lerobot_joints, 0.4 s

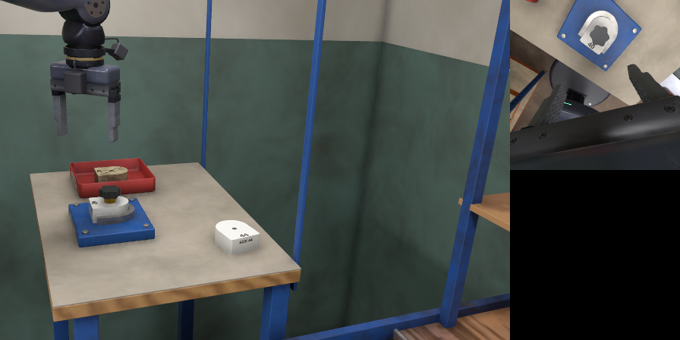R joints -14 14 92 0 74 151, 422 91 1000, 0 -1 -100, 69 -73 1, 90. Torso joints 428. Camera 106 -911 1296, 53 78 -33, 84 -55 7
{"j1.pos": -14.2, "j2.pos": 13.7, "j3.pos": 92.1, "j4.pos": -0.3, "j5.pos": 74.2, "j6.pos": 151.0, "grip.pos": 82, "t1.pos": 427.8}

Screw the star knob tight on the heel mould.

{"done": true}
